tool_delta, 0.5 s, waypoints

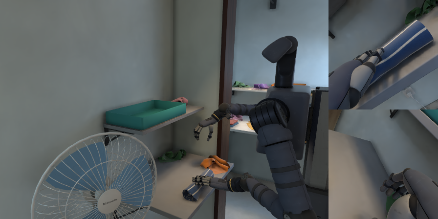R 232 466 1366, -18 98 -4, -96 -18 -20, 51, tips 14 14 124, 21 80 125, 4 80 125, -12 81 122, -28 83 109. L 227 666 1088, -40 88 26, 74 47 -48, 30, tips 56 -104 75, 27 -145 95, 4 -153 102, -18 -145 97, -40 -123 85. Base. Camera 1419, 0 21 98, 100 0 0

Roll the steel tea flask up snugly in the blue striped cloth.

R500500500500500500501t500500500i500500500m500500500r500500500l500500500 L500499499498501500498t500500500i500504504m500500499r500500501l500502502
